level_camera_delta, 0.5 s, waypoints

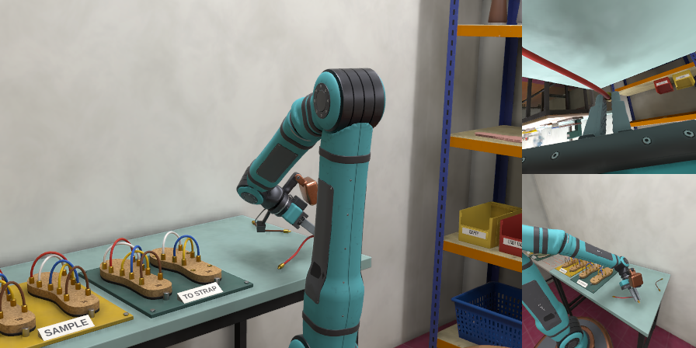R 157 563 1855, 75 64 18, -24 1 97, 10. Camera 627, 0 21 98, 100 -1 0

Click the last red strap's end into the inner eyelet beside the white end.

R450387490486436523491
